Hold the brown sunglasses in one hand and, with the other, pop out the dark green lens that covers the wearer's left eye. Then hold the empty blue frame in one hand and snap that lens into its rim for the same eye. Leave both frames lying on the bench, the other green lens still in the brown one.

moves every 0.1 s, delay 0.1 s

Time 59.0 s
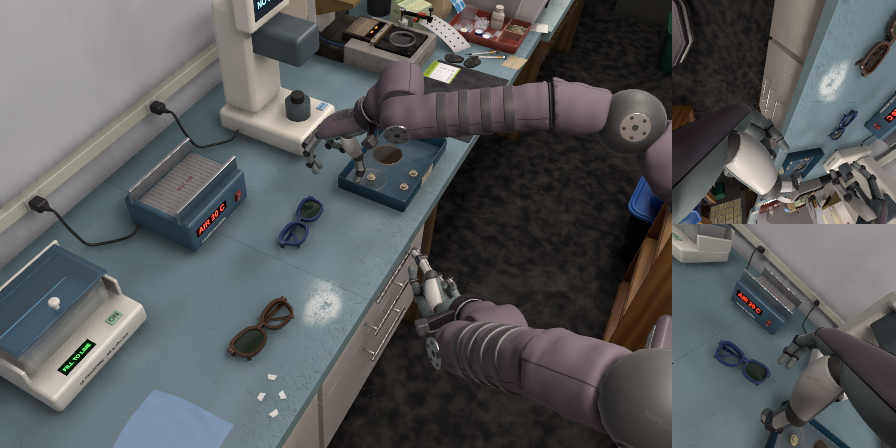C547 R502714486498600501408498540069t515500640i524584641m507584641r491532570l478531562e613649442 L535715427466495594502400495018t515483640i515434641m506465579r491468570l477468562e571626314

hold
hold
hold
R501499500
hold
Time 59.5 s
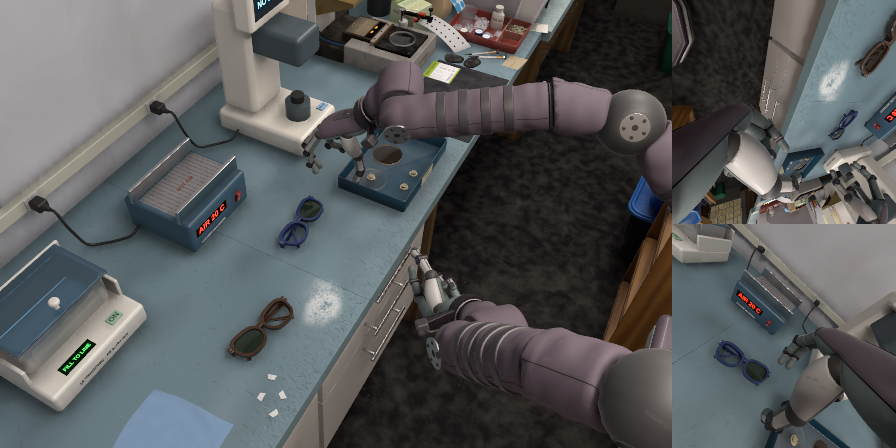C547 R501714486498600501408498540069t515500640i524584641m507584641r491532570l478531562e613649442 L535715427466495594502400495018t515483640i515434641m506465579r491468570l477468562e571626314

hold
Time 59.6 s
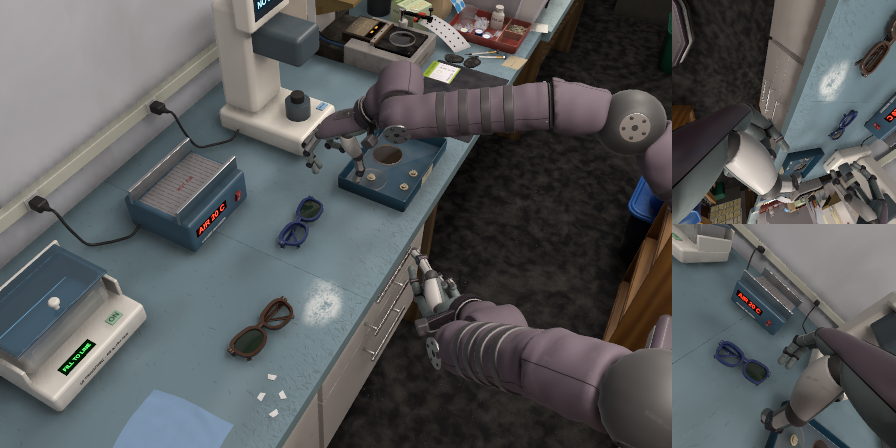C547 R501714486498600501408498540069t515500640i524584641m507584641r491532570l478531562e613649442 L535715427466495594502400495018t515483640i515434641m506465579r491468570l477468562e571626314

R501499500
hold
hold
hold
hold
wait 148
done
